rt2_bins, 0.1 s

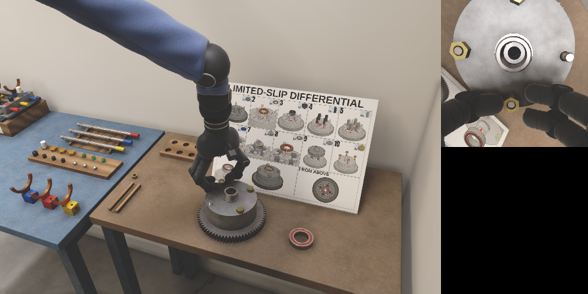R 614 -724 880, 1 0 -100, -17 98 -1, 21, tips 0 -24 159, 15 20 160, -15 20 160. Base. Camera -131 -587 1524, 81 -15 -57, -22 -97 -6

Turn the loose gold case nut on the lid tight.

0 135 125 128 128 128 128 224 128 128 128 128 128 128 128 128 128 128 128 128
